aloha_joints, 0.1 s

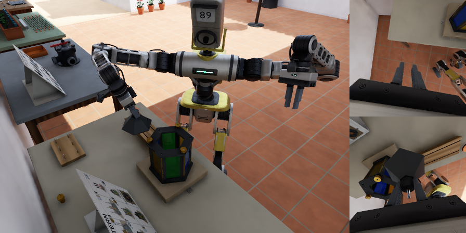R joints 123 61 -111 100 -53 96 91, 383 -259 290, -21 27 -94, -79 -62 0, 29. L joints 137 80 -93 121 -75 106 -3, 347 340 388, 39 0 -92, -65 -71 -27, 20. Torso joints 356. Base. Camera 1101 81 873, -77 -18 -62, -22 98 -1
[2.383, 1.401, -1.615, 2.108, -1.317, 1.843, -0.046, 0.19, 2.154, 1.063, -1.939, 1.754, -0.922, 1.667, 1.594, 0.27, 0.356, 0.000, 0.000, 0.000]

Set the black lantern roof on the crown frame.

[2.384, 1.402, -1.615, 2.109, -1.317, 1.843, -0.047, 0.19, 2.172, 0.926, -1.893, 1.704, -0.854, 1.625, 1.776, 0.18, 0.356, 0.000, 0.000, 0.000]
